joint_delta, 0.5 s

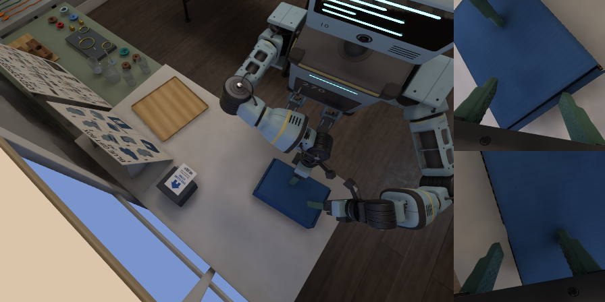R joints 124 6 -100 101 85 -81 8, 438 44 95, 15 -1 -99, 99 -3 15, 70. L joints 85 45 -52 104 91 -83 -98, 506 161 107, -1 -53 -85, -54 72 -44, 79. Torso joints 378. Base. Camera 789 -59 915, -34 -21 -92, -50 87 -1

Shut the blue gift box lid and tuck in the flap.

R478495486509484510517499 L494500499498497507495501 T499 B500500500
